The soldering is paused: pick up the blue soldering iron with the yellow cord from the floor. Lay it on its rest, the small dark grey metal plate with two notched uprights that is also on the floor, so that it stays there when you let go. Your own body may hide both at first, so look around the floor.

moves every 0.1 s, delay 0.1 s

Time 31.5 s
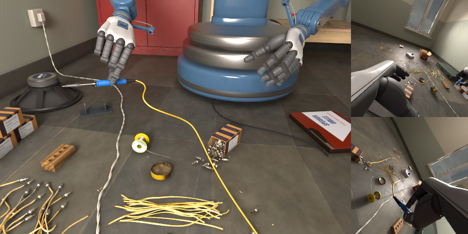C527 R449565445467589468533479408003t519548676i523580678m509564589r485561579l469560572e417451573 L568558460418557498497500600137t521515675i530352677m506351678r482350673l460353646e692494568

R474508543503497501500e489481525
R475510543504498500500e491482522
R475513542505498500500e493485520
R476516541505498500500t502515495
R477521540506498499500
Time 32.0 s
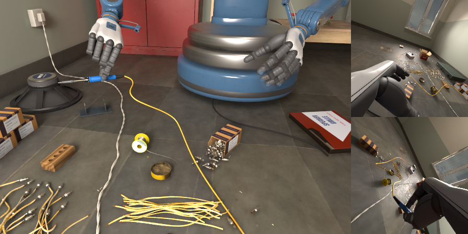C527 R436571468468591472537485408003t519548676i523580678m509564589r485561579l469560572e412442586 L568558460418557497497500600137t521515675i530352677m506351678r482350673l460353646e692494568

R478523538506498498500
R479526537507498498500
R480527535507498498500t502513497i502489496
R483527529506498498500t502515496i502487495
R487526524505499498500i502486495
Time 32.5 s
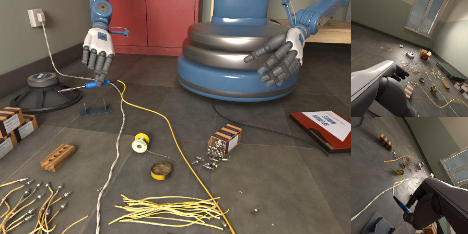C527 R425585488473595482541494409004t519547676i523580678m509564589r485561579l469560572e414444593 L568558460418557497497500600137t521515675i530352677m506351678r482350673l460353646e692494568

R491525517503499499500
R494523511502499500500
R497519507
R498513502
R500507501
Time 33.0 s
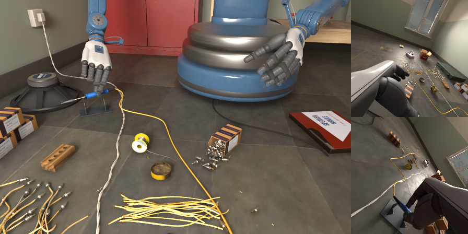C527 R421598495475596486542498409003t519548676i523580678m509564589r485561579l469560572e422455599 L568558460418557497497500600137t521515675i530352677m506351678r482350673l460353646e692494568

R500501500t501511497i501491497
Rt502512497i502489497
Rt501508498i501493498
Rt501507498i501493498
hold
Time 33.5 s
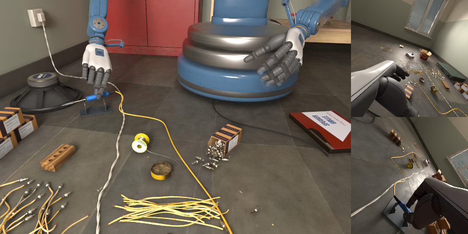C527 R421600495475596486542498409004t519548676i523581678m509564589r485561579l469560572e423456599 L568558460418557498497500600137t521515675i530352677m506351678r482350673l460353646e691494568

Rm500499501r500500501
R500498499
hold
hold
hold
